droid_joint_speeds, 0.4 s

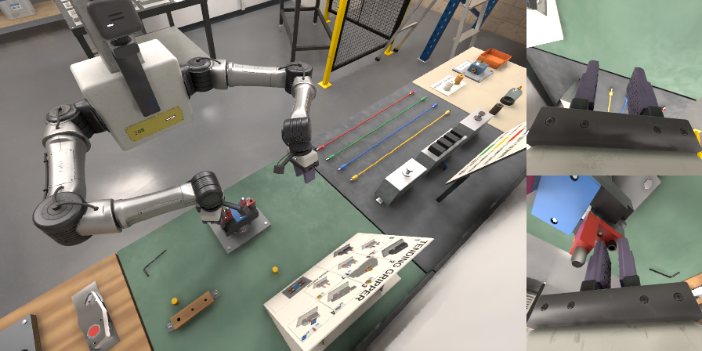R joints 93 16 -96 94 -88 84 28, 508 1 130, 0 0 -100, 77 -64 0, 13. L joints 89 54 -82 102 -105 86 -47, 580 311 196, 32 4 -95, -94 8 -32, 38. Torso joints 343. Base. Camera 893 -89 868, -47 34 -81, 59 81 0

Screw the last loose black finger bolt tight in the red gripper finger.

[-0.03, -0.01, 0.03, -0.09, -0.01, 0.03, -2.28, 0.86, 0.00, 0.00, 0.00, 0.00, 0.00, 0.00, 0.00, 0.60, 0.000, 0.000, 0.000, 0.000]
